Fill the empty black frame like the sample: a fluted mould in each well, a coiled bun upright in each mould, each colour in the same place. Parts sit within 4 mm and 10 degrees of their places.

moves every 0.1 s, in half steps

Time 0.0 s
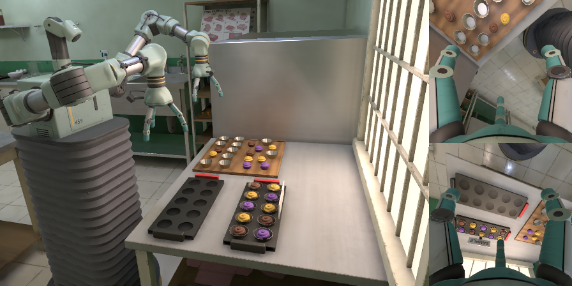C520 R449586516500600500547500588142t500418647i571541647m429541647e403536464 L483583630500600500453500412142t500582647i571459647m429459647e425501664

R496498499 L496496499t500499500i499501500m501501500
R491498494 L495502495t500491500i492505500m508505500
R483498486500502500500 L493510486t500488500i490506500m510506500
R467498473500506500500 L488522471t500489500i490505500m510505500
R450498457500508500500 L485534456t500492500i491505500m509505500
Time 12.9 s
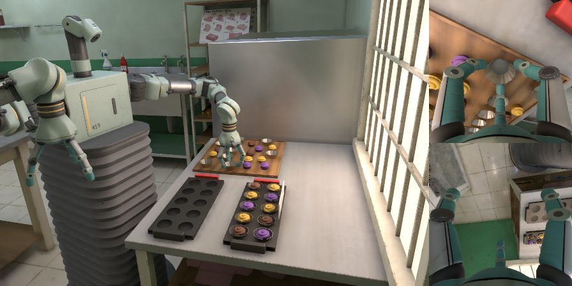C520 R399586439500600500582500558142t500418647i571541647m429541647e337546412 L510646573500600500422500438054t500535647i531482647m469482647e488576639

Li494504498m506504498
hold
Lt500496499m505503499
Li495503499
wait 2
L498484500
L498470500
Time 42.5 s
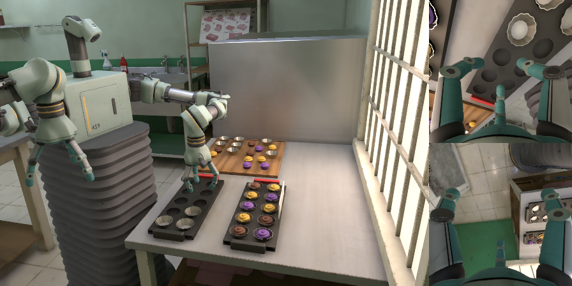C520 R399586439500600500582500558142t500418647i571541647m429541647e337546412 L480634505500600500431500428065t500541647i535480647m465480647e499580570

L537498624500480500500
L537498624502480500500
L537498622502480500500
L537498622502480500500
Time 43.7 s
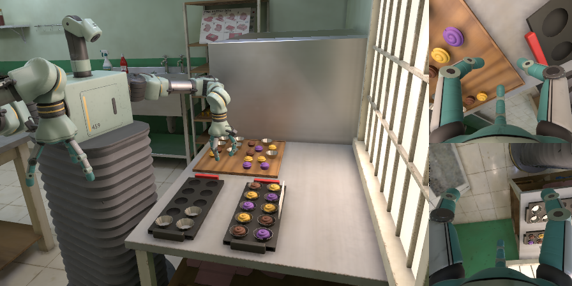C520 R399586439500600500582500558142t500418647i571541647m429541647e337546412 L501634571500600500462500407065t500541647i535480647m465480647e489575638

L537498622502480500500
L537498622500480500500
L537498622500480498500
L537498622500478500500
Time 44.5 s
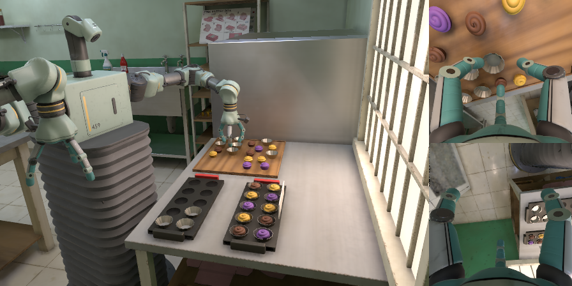C520 R399586439500600500582500558142t500418647i571541647m429541647e337546412 L513635611500600500485500401065t500541647i535480647m465480647e468564663

L511516537502492498500
L503510517
L499504506500498500500
hold
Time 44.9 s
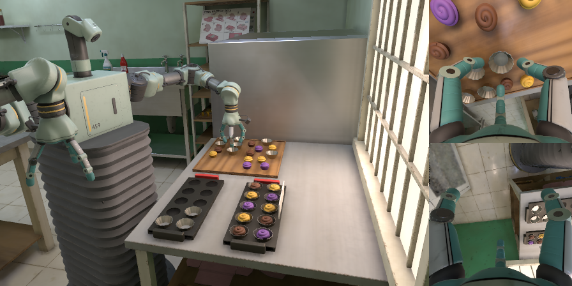C520 R399586439500600500582500558142t500418647i571541647m429541647e337546412 L515638615500600500487500401065t500541647i535480647m465480647e467564664

L498496500
hold
L498498500
L498510498
L498524498
L500536498
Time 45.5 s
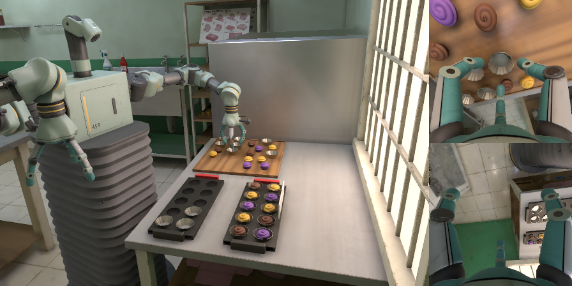C520 R399586439500600500582500558142t500418647i571541647m429541647e337546412 L515639614500600500487500401065t500541647i535480647m465480647e467564664

L500540500
L498532502
L498520502
L498508502
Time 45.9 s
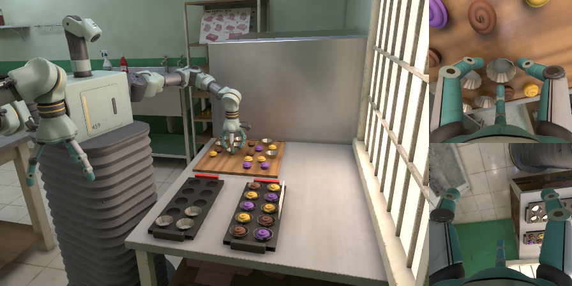C520 R399586439500600500582500558142t500418647i571541647m429541647e337546412 L515646614500600500487500401065t500541647i535480647m465480647e468566663

L498502500
hold
Lt500496500i496502500m504502500
Lt500490500
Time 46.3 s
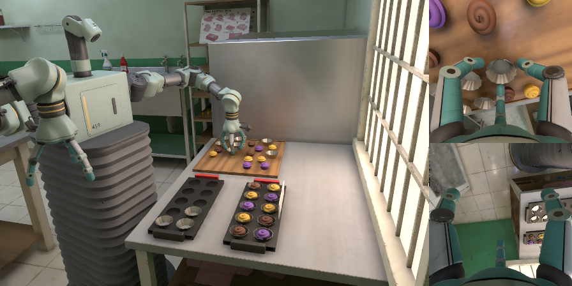C520 R399586439500600500582500558142t500418647i571541647m429541647e337546412 L515646614500600500487500401062t500539647i534481647m466481647e468566663

Lt500495500i496502500m504502500
Lt500495500i496502500m504502500
Lt500497500i496502500m504502500
Lt500499500i499500500m501500500
Lt500497499i495503499m505503499
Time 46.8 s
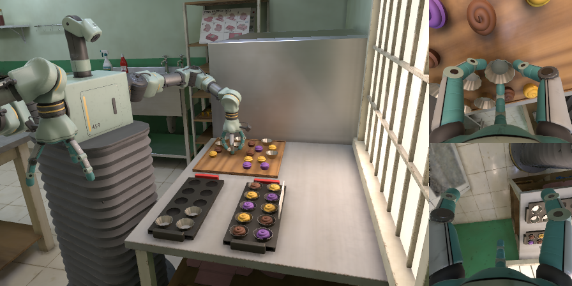C520 R399586439500600500582500558142t500418647i571541647m429541647e337546412 L515646614500600500487500401054t500533647i531482647m469482647e468566663

Lt500496498i494504498m506504498
Lt500495499i493504498m507504498
hold
hold
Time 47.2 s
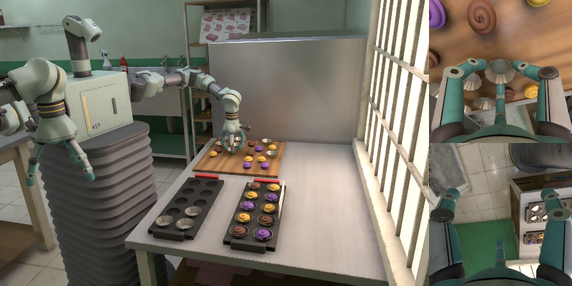C520 R399586439500600500582500558142t500418647i571541647m429541647e337546412 L515646614500600500487500401052t500533647i530483647m470483647e468566663

hold
hold
L497496497
hold
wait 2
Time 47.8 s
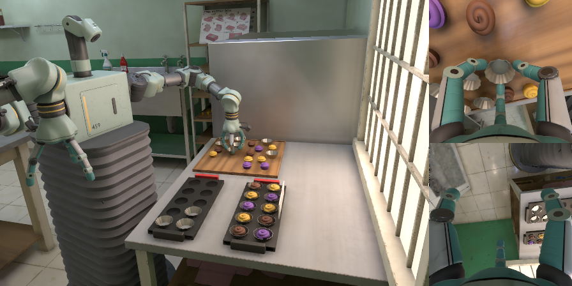C520 R399586439500600500582500558142t500418647i571541647m429541647e337546412 L515646614500600500487500401052t500533647i530483647m470483647e469566663

L496486499
L496470499
L493448492500498500500
L486436479500496500500
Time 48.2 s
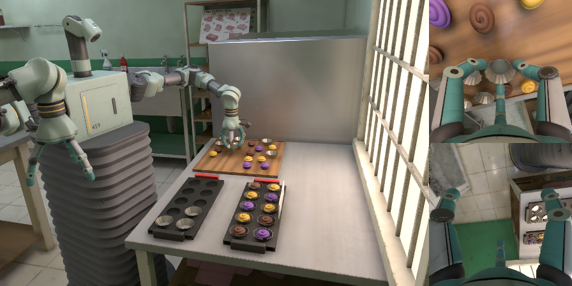C520 R399586439500600500582500558142t500418647i571541647m429541647e337546412 L514641613500600500488500401052t500533647i530483647m470483647e468565664

L473440445500492500500
L457456413500490500500
L448476391500490500500
L445490386500490500500
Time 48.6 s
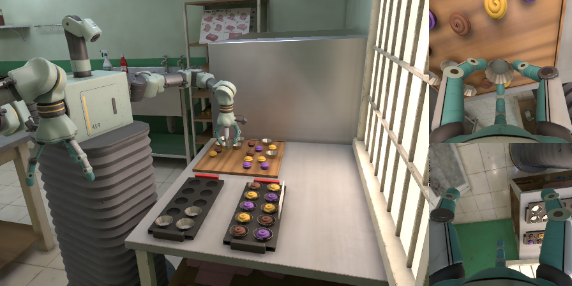C520 R399586439500600500582500558142t500418647i571541647m429541647e337546412 L507634598500600500493500400052t500533647i530483647m470483647e472566660

L443496385500488500500
L443498385500488500500e565532426
L443498385500488500500e567532414
L443498384500488500500
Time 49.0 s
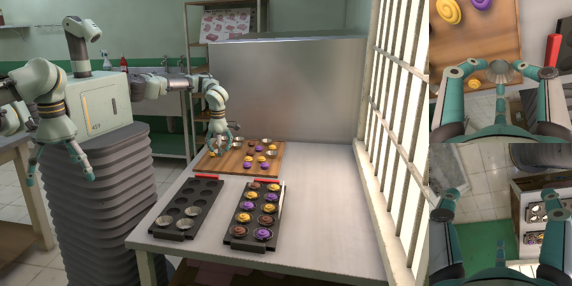C520 R399586439500600500582500558142t500418647i571541647m429541647e337546412 L497634578500600501501501400052t500533647i530483647m470483647e482572648

L443498384498488502500
L443498384498488502500
L445498386498488500500
L443498385500488500500
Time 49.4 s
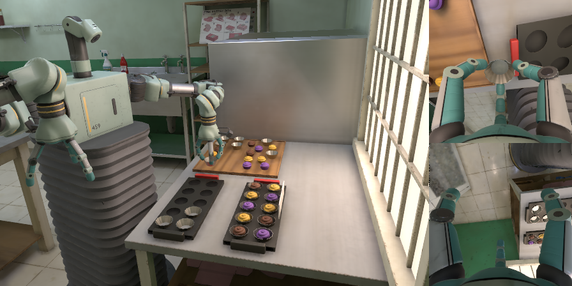C520 R399586439500600500582500558142t500418647i571541647m429541647e337546412 L488634557500600500508500400052t500533647i530483647m470483647e493579629

L443498385500488500500
L443496385500488500500
L445496386500488500500
L445498386498488500500
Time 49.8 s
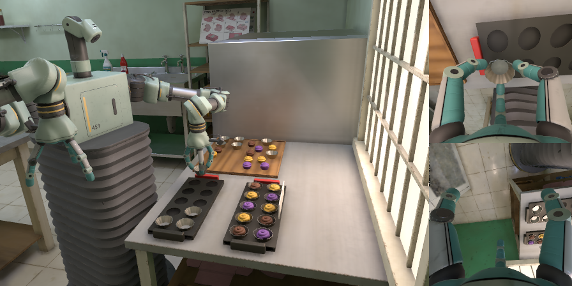C520 R399586439500600500582500558142t500418647i571541647m429541647e337546412 L478634536500600501516501401052t500533647i530483647m470483647e500583605

L445498386498490500500e499526361
L442498387498490500500e493512361
L442498387500488500500e486502362
L444498388500488500500
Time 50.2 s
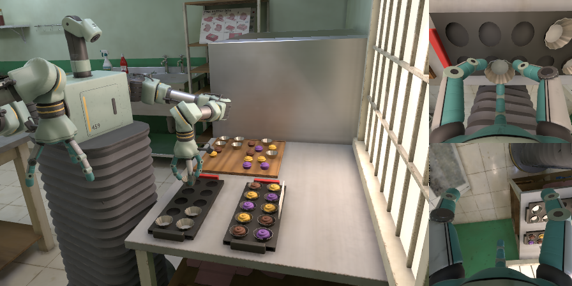C520 R399586439500600500582500558142t500418647i571541647m429541647e337546412 L468634515500600501523500403052t500533647i530483647m470483647e499586580

L444498388500488500500e472494371
L446500388498488500500e466492380
L451506402498490500500e464496398
L460512420498492502500e464506419
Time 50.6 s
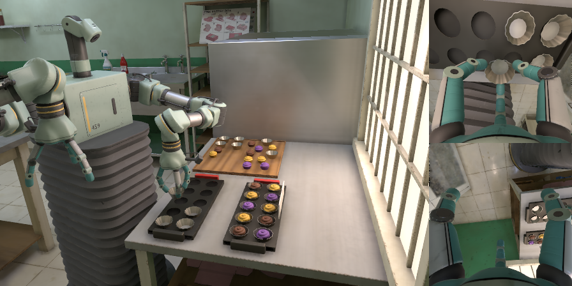C520 R399586439500600500582500558142t500418647i571541647m429541647e337546412 L459635496500600501530501404052t500533647i530483647m470483647e494584558

L472516447498494500500e474506447
L484516470498496500500e482504468
L492510488i493502499
hold
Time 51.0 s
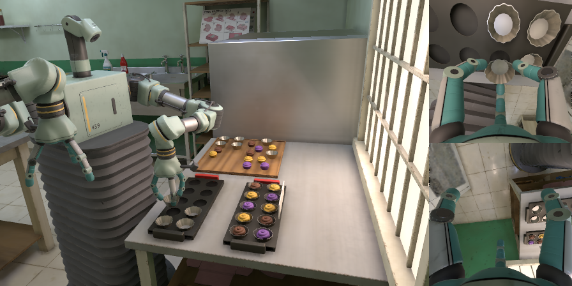C520 R399586439500600500582500558142t500418647i571541647m429541647e337546412 L456637490500600500532500405052t500532647i530482647m470483647e490585550

hold
hold
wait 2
L501498504
hold
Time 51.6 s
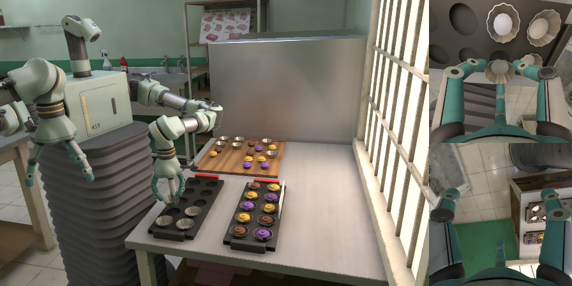C520 R399586439500600500582500558142t500418647i571541647m429541647e337546412 L456638490500600500532500405052t500532647i530482647m470483647e490585550

L501498504
hold
hold
L499512504
L501528504
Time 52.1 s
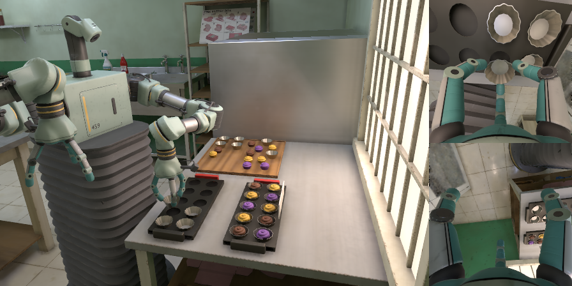C520 R399586439500600500582500558142t500418647i571541647m429541647e337546412 L456639490500600500532500405052t500532647i530482647m470483647e490586551

L501542504e495520503
L500544502e497516503
L500534502i494504498e498508500
L500522502t500496499i495503499m505502499
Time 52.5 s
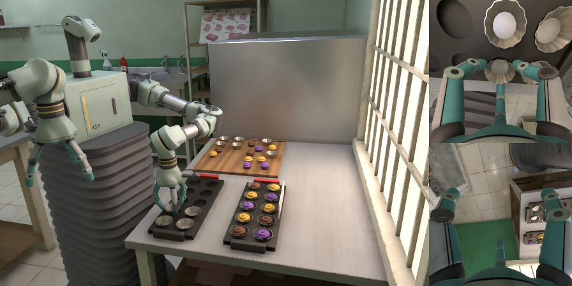C520 R399586439500600500582500558142t500418647i571541647m429541647e337546412 L456646490500600500532500405052t500532647i530483647m470483647e489589552

L500510502t500499500i498501500m502501500
Lt500501500i501499500m499500500
Lt500502500i502499500m498499500
Lt500504500i503498500m497498500
Lt500504500i503498500m497498500
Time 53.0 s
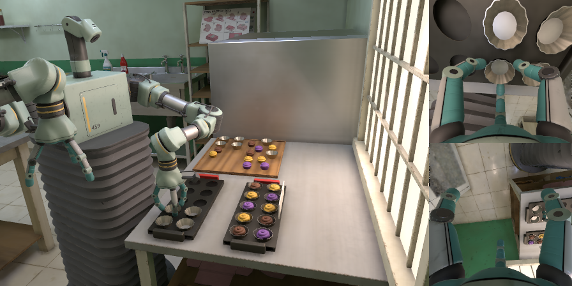C520 R399586439500600500582500558142t500418647i571541647m429541647e337546412 L456647490500600500532500405057t500535647i532481647m468481647e489589552

Lt500504500i502499500m499499500
hold
hold
hold
L500484502
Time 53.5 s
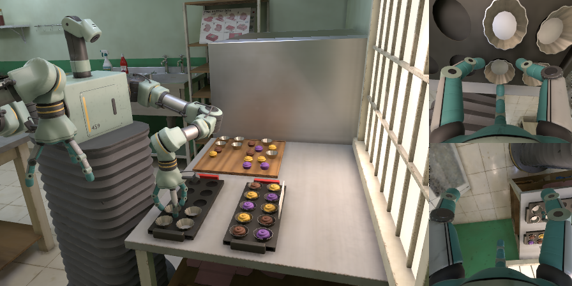C520 R399586439500600500582500558142t500418647i571541647m429541647e337546412 L456647490500600500532500405062t500539647i534480647m466480647e489589552

L499468504t500502500i501499500m498499500
L505444507
L513432517
L536436542
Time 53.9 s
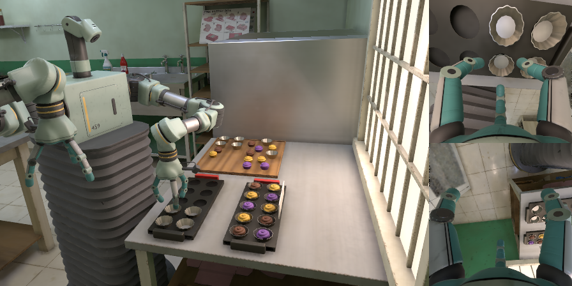C520 R399586439500600500582500558142t500418647i571541647m429541647e337546412 L457638491500600500532500405065t500541647i535480647m465479647e491584552

L561452568
L581472589
L588486596
L590494597e530492617
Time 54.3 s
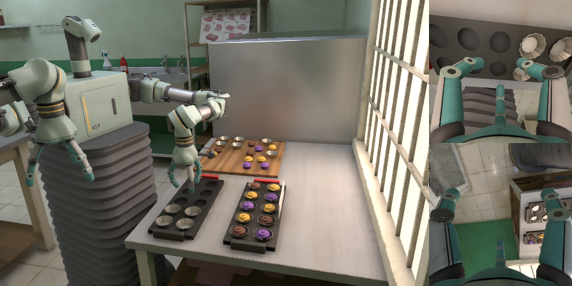C520 R399586439500600500582500558142t500418647i571541647m429541647e337546412 L471634506500600500532500405065t500541647i535480647m465479647e498578568

L588498596
L588498596
L588498596
L588498596
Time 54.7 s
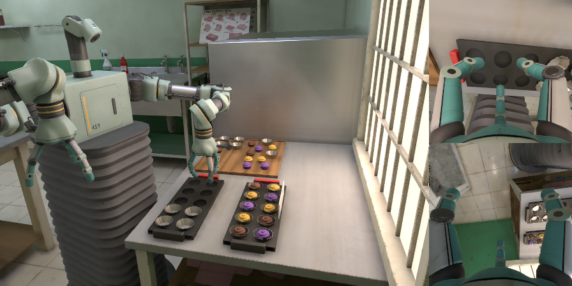C520 R399586439500600500582500558142t500418647i571541647m429541647e337546412 L487634523500600500532500405065t500541647i535480647m465479647e502577589

L588498596
L588498596
L588498596
L588498595
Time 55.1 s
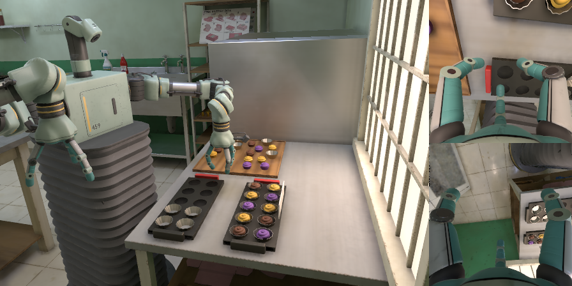C520 R399586439500600500582500558142t500418647i571541647m429541647e337546412 L503634540500600500532500405065t500541647i535480647m465479647e501573608

L588498595
L588498595
L588498596
L588496596
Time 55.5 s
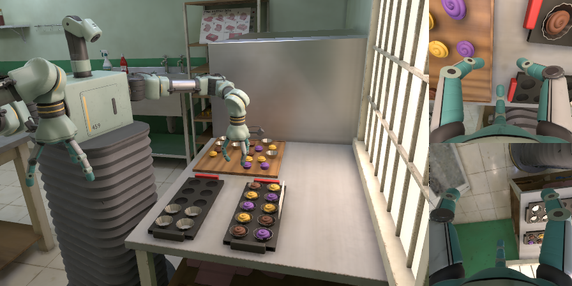C520 R399586439500600500582500558142t500418647i571541647m429541647e337546412 L519634557500600500532500405065t500541647i535480647m465479647e497571622

L586496596
L586498594
L586498594
L588498595
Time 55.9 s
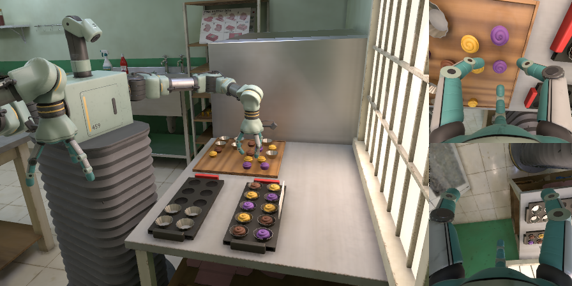C520 R399586439500600500582500558142t500418647i571541647m429541647e337546412 L535634574500600500532500405065t500541647i535480647m465479647e494569630

L588496595
L586498594
L585500592
L574506583
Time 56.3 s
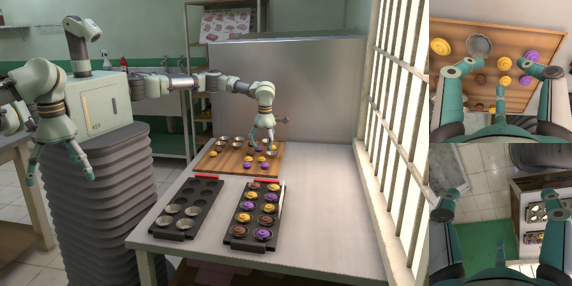C520 R399586439500600500582500558142t500418647i571541647m429541647e337546412 L551634590500600499532500405065t500541647i535480647m465479647e493568632

L561510568
L541514546
L525516528
hold
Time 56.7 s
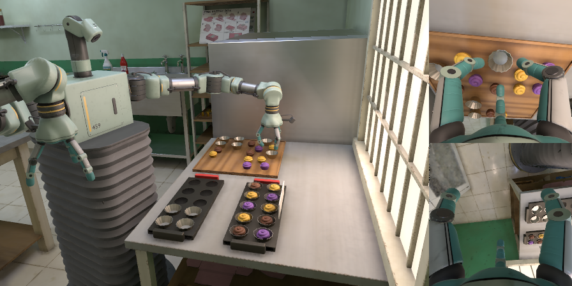C520 R399586439500600500582500558142t500418647i571541647m429541647e337546412 L559637599500600500532500405065t500541647i535480647m465479647e495569629

L501502504
hold
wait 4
L497496497
hold
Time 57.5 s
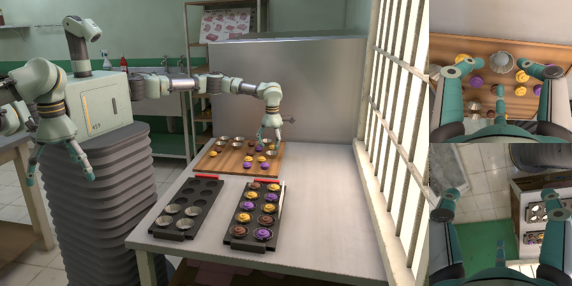C520 R399586439500600500582500558142t500418647i571541647m429541647e337546412 L559637599500600500532500405065t500541647i535480647m465479647e495569628

hold
hold
L498512500
L498526500
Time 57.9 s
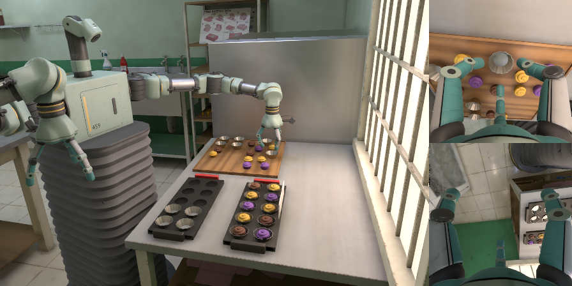C520 R399586439500600500582500558142t500418647i571541647m429541647e337546412 L559638598500600500532500405065t500541647i535480647m465479647e495569628

L498538500
L498540500
L498532502500498500500
L498520502
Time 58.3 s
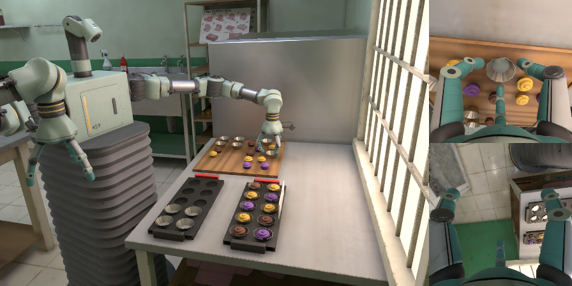C520 R399586439500600500582500558142t500418647i571541647m429541647e337546412 L559645598500600500532500405065t500541647i535480647m465479647e495573627

L498506502
hold
hold
Lt500495500i496503500m504502500
L498498500t500494500i495503500m504503500
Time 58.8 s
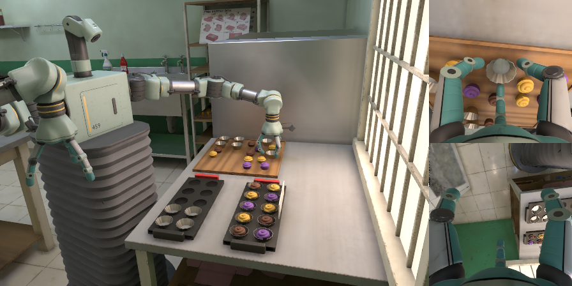C520 R399586439500600500582500558142t500418647i571541647m429541647e337546412 L559646598500600500532500405063t500540647i534480647m465480647e495574627

Lt500494500m504503500
Lt500494500i495503500m505503500
Lm505503500
Lt500498499i497502499m503501499
Lt500495498i493504497m506504498
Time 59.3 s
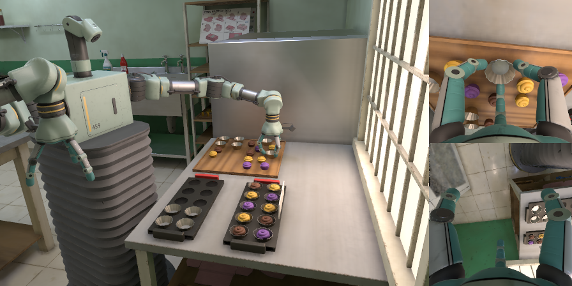C520 R399586439500600500582500558142t500418647i571541647m429541647e337546412 L559646598500600500532500405053t500534647i530482648m469482647e495574626

hold
hold
hold
L496484501
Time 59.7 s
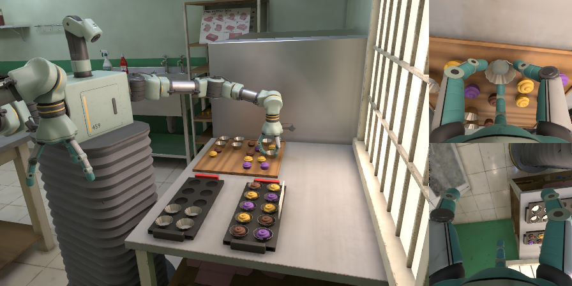C520 R399586439500600500582500558142t500418647i571541647m429541647e337546412 L559646598500600500532500405052t500533647i529483646m469483647e495574626

L496468499
L491446494
L481436482
L458440456
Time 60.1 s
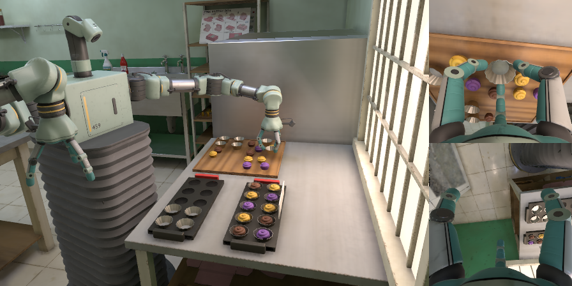C520 R399586439500600500582500558142t500418647i571541647m429541647e337546412 L558639597500600500532500405052t500533647i529483646m469483647e495570628

L438454427
L423474410
L417488402
L417496402
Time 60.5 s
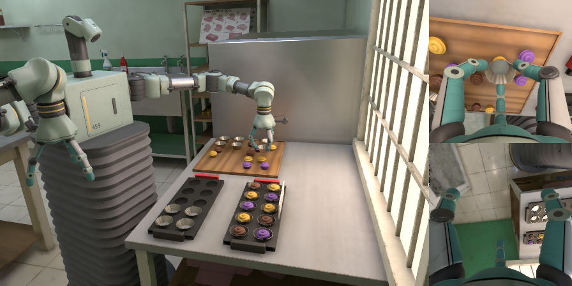C520 R399586439500600500582500558142t500418647i571541647m429541647e337546412 L546634583501600500532500405052t500533647i529483646m469483647e494568631

L415498402
L417498402
L417498402
L417498402
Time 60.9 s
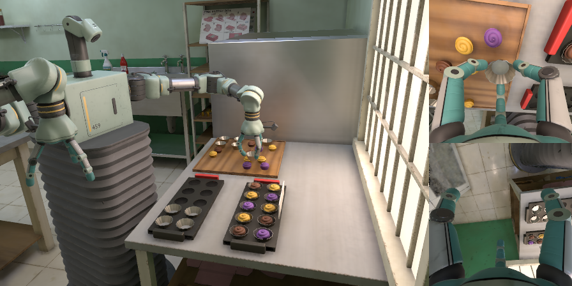C520 R399586439500600500582500558142t500418647i571541647m429541647e337546412 L531634565500600500532500405052t500533647i529483646m469483647e496569626

L416496404
L417498402
L417498402
L417498402
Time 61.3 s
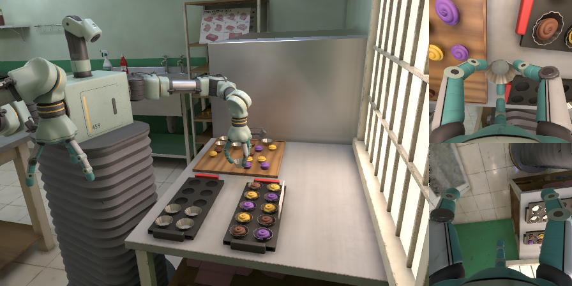C520 R399586439500600500582500558142t500418647i571541647m429541647e337546412 L517634548500600500533500405052t500533647i529483646m469483647e499571616

L416498404i495503499
L416498404
L416498404e509522400
L418496403
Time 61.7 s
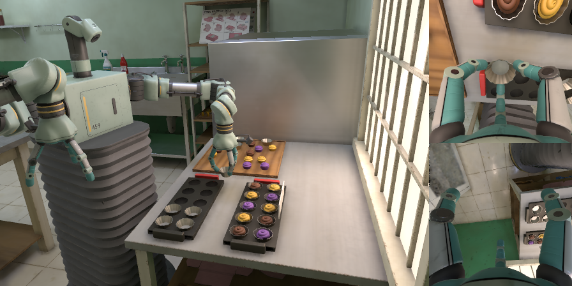C520 R399586439500600500582500558142t500418647i571541647m429541647e337546412 L502634530500600500533500405052t500533647i529483647m469483647e502574601

L418496405
L418498405
L418502407
L428506417
